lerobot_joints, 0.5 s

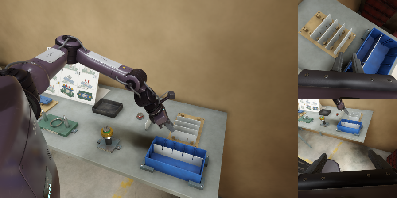R joints 37 126 -53 127 -13 55 -113, 363 -299 317, 26 78 -57, 95 -32 0, 110. L joints 91 64 -109 108 -42 -20 -67, 568 255 127, 54 -13 -83, -23 -97 1, 22. Torso joints 812. Base. Camera 243 -303 735, 30 76 -58, 93 -37 0
{"right_j1.pos": 36.8, "right_j2.pos": 126.3, "right_j3.pos": -52.7, "right_j4.pos": 127.2, "right_j5.pos": -12.8, "right_j6.pos": 55.0, "right_j7.pos": -112.9, "right_grip.pos": 100, "left_j1.pos": 91.4, "left_j2.pos": 64.3, "left_j3.pos": -108.7, "left_j4.pos": 107.6, "left_j5.pos": -41.9, "left_j6.pos": -19.6, "left_j7.pos": -67.2, "left_grip.pos": 20, "t1.pos": 812.4, "forward.pos": 0.0, "left.pos": 0.0, "turn_left.pos": 0.0}

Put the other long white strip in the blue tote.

{"right_j1.pos": 37.4, "right_j2.pos": 126.5, "right_j3.pos": -52.4, "right_j4.pos": 127.3, "right_j5.pos": -13.1, "right_j6.pos": 55.4, "right_j7.pos": -112.5, "right_grip.pos": 100, "left_j1.pos": 89.1, "left_j2.pos": 67.0, "left_j3.pos": -104.3, "left_j4.pos": 105.9, "left_j5.pos": -49.6, "left_j6.pos": -27.5, "left_j7.pos": -51.5, "left_grip.pos": 20, "t1.pos": 808.4, "forward.pos": 0.0, "left.pos": -0.1, "turn_left.pos": 0.0}
